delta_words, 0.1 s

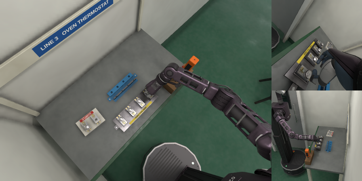R 145 909 297, -8 99 13, -72 4 -69, 10, tips 14 23 91, 15 55 91, 5 36 62, -8 34 55, -18 33 50. Base. Camera 1824, 6 95 32, 100 -6 0

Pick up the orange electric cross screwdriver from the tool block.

R up 15 near 1 tipaway 0 open 1t500500500i501499500m500500500r500500500l500500500 B500500500
